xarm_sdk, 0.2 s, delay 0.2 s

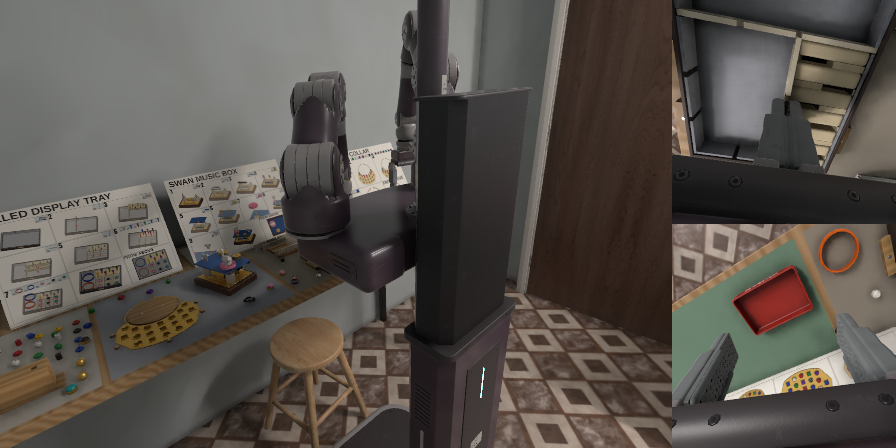R 305 -363 176, 1 -1 -100, 30 95 0, 94. L 350 -110 40, -1 -2 -100, 100 0 -1, 3. Base. Camera -462 536 497, 74 -56 -36, -62 -78 -7
right.set_servo_cartesian([304.7, -363.5, 176.3, -179.8, 0.5, 162.6])
right.set_gripper_position(848)
left.set_servo_cartesian([349.7, -109.9, 40.1, -179.7, 0.9, 89.8])
left.set_gripper_position(27)
base.move(0.0, 0.0, 0.0)

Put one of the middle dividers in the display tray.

right.set_servo_cartesian([305.6, -363.1, 176.2, -179.8, 0.4, 162.6])
right.set_gripper_position(850)
left.set_servo_cartesian([349.0, -108.4, 36.5, -179.8, 0.4, 90.7])
left.set_gripper_position(0)
